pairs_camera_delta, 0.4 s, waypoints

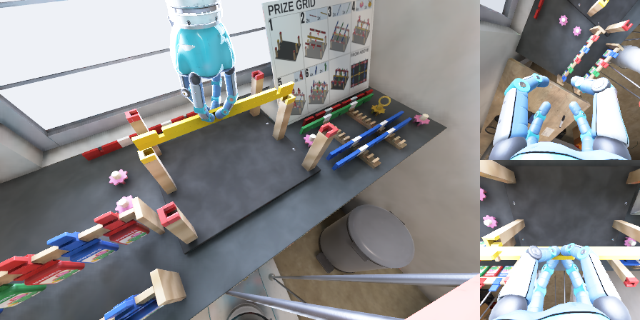R -49 -86 301, 1 61 79, 97 18 -15, 8, tips 0 -10 122, 10 0 123, 0 12 123, -12 0 123. L -367 -67 28, 0 59 81, 94 -28 20, 49, tips 0 31 123, 31 0 123, 0 -31 123, -31 0 123. Base. Head -20 54. Camera 1120, 0 -59 -81

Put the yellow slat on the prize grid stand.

R: position x=+1 y=+3 z=+10 rotation rx=-0.3 ry=+0.6 rz=-0.6 grip=-8 thumb thumb_x=+0 thumb_y=+19 thumb_z=-13 index index_x=-26 index_y=+0 index_z=-20 middle middle_x=-1 middle_y=-27 middle_z=-19 ring ring_x=+27 ring_y=+0 ring_z=-19 | L: position x=+0 y=+0 z=+0 grip=+1 thumb thumb_x=+0 thumb_y=+0 thumb_z=+0 index index_x=+0 index_y=+0 index_z=+0 middle middle_x=+0 middle_y=+0 middle_z=+0 ring ring_x=+0 ring_y=+0 ring_z=+0
